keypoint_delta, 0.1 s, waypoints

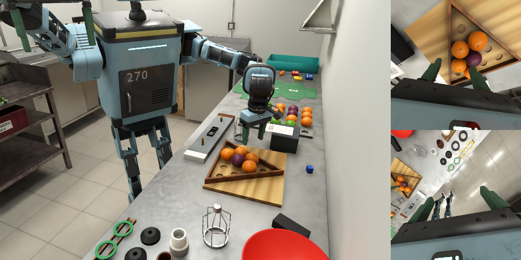R -273 91 545, 5 100 -7, -83 0 -56, 110. L 218 490 844, -1 100 3, -87 1 -49, 66. Base. Camera 608, 0 47 88, 100 0 0

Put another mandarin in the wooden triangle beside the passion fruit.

R500500499498500501498499501 L523471587509500488477498529 B500500500
